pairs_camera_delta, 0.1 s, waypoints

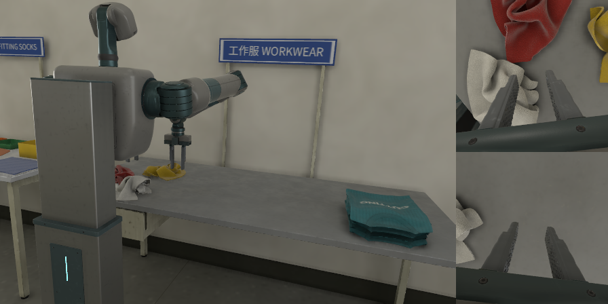R -258 76 1594, -5 98 22, 98 8 -17, 44. L -520 37 1689, -5 97 22, 58 -15 80, 45. Base. Camera 1375, 5 -97 -22

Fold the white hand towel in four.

R: position x=-34 y=+8 z=-28 rotation rx=+0.9 ry=-20.2 rz=-4.7 | L: position x=-26 y=+5 z=-18 rotation rx=-0.2 ry=+2.4 rz=+0.5 | base forward=+0 left=+0 turn_left=+0.0
